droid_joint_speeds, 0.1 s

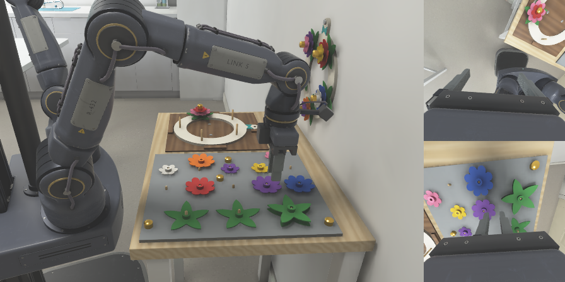R joints 1 23 -12 80 -15 74 10, 487 -351 73, 0 1 -100, -31 -95 -1, 23. L joints -17 -11 -2 91 -20 104 10, 299 278 252, 0 0 -100, 0 -100 0, 110. Torso joints 400. Base. Camera 127 -875 473, 33 82 -47, 93 -37 1

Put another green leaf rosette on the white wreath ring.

[0.39, 0.14, -0.07, -0.37, 0.11, 0.07, -0.49, 0.79, 0.00, 0.00, 0.00, 0.00, 0.00, 0.00, 0.00, 0.00, 0.000, 0.000, 0.000, 0.00]
